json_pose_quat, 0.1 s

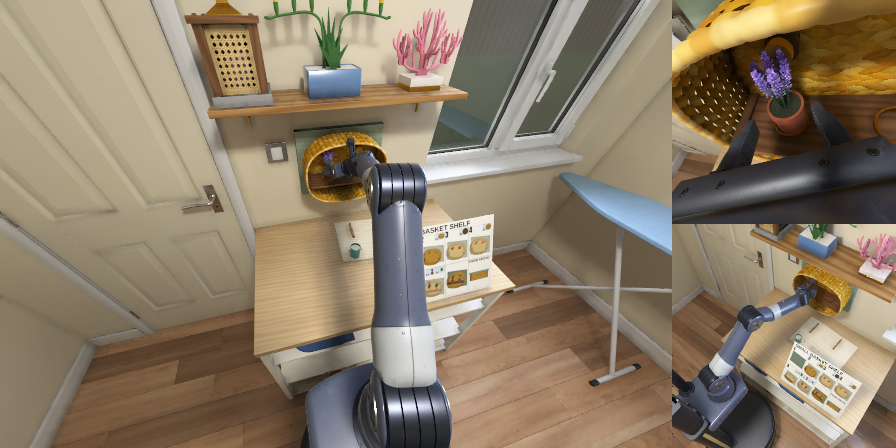R 822 -57 351, 82 30 -49, 34 -94 0, 66. Base. Head -14 43. Camera 23 132 810, 71 -18 -68, -25 -97 0
{"arm": {"position": [0.822, -0.057, 0.351], "rotation": [0.089, -0.850, -0.150, -0.497], "gripper": 0.066}, "base": [0.000, 0.000, 0.000], "head": [-0.250, 0.746]}

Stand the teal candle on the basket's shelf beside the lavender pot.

{"arm": {"position": [0.783, -0.061, 0.356]}, "head": [-0.252, 0.746]}
